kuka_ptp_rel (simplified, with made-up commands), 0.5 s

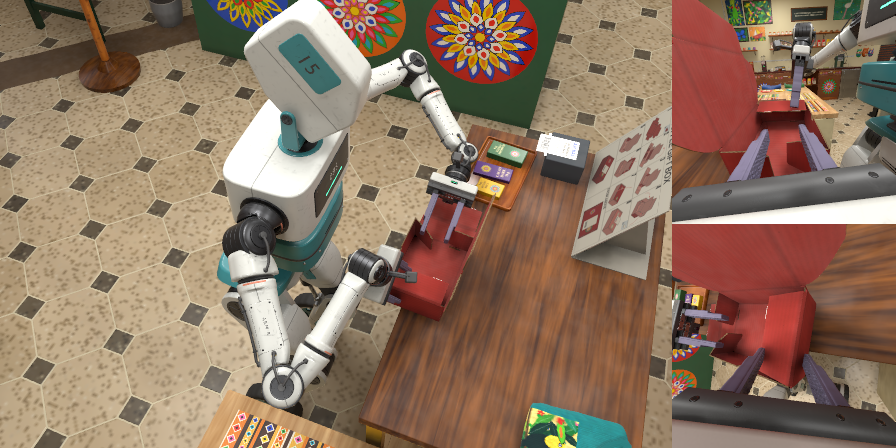R joints 46 47 -49 138 -111 83 82, 350 -71 906, 20 48 -86, -4 -87 -49, 71. L joints 62 68 -91 104 -13 50 -105, 387 105 916, -2 -98 -20, -100 0 9, 55. Torso joints 329. Base. Camera 544 -918 2233, -25 57 -78, 93 37 -2

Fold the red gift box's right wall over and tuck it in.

R: GRIP(70.5)
L: PTP_REL {A1 0.09, A2 0.27, A3 -0.32, A4 0.23, A5 -0.09, A6 0.13, A7 1.39}
L: GRIP(55.3)
